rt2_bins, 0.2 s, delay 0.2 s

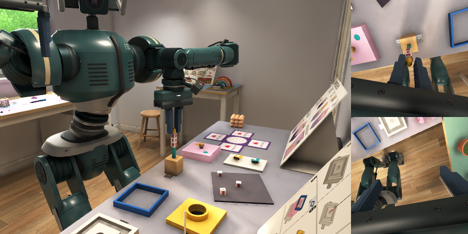R 254 -330 1196, 0 0 -100, 0 -100 0, 110. L 319 59 965, 0 0 -100, -28 -96 0, 18. Base. Camera 780 -523 1199, -59 76 -26, 79 62 0

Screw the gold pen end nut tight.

0 128 128 128 128 128 128 0 128 128 128 128 128 218 214 128 128 128
